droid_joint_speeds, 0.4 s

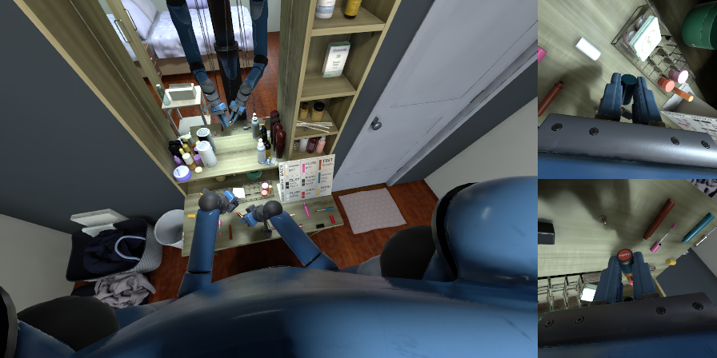R joints -27 -8 99 25 -64 -13, 409 46 75, 25 55 -80, -60 73 31, 18. L joints -13 -4 107 9 -77 -131, 482 85 115, 38 -25 -89, 50 -76 42, 19. Torso joints 731. Base. Camera 98 -13 893, 52 -10 -85, -19 -98 0

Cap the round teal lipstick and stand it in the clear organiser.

[0.53, 0.12, -0.27, 0.95, -0.23, -1.04, 1.00, 0.03, -0.08, 0.08, 0.04, 0.13, 0.01, 1.00, 0.000, 0.000, 0.000, 0.000]
